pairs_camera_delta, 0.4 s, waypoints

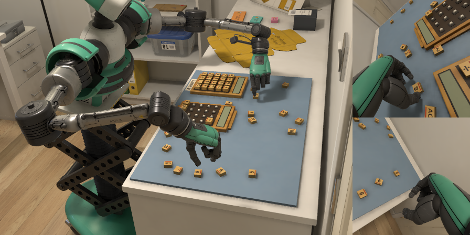R 77 111 1087, 10 83 55, 96 -23 16, 15, tips 14 26 125, 15 68 125, 7 44 74, -10 40 66, -21 39 59. L 303 -107 1577, 8 83 55, 19 -56 81, 19, tips 15 -23 124, 15 -71 125, 6 -44 74, -10 -40 66, -22 -39 59. Base. Camera 844, -9 -83 -55

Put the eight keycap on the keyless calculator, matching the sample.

R: position x=+0 y=+0 z=+0 rotation rx=+0.0 ry=+0.0 rz=+0.3 grip=+1 thumb thumb_x=+0 thumb_y=+1 thumb_z=+0 index index_x=+0 index_y=+1 index_z=+0 middle middle_x=+0 middle_y=+0 middle_z=+0 ring ring_x=+0 ring_y=+1 ring_z=-2 little little_x=+0 little_y=+0 little_z=+0 | L: position x=+5 y=+7 z=+7 rotation rx=+0.1 ry=-0.3 rz=-0.2 grip=-1 thumb thumb_x=+0 thumb_y=+0 thumb_z=+0 index index_x=-1 index_y=+0 index_z=+0 middle middle_x=+0 middle_y=+0 middle_z=-1 little little_x=+0 little_y=+0 little_z=+0 | base forward=+0 left=+0 turn_left=+0.0
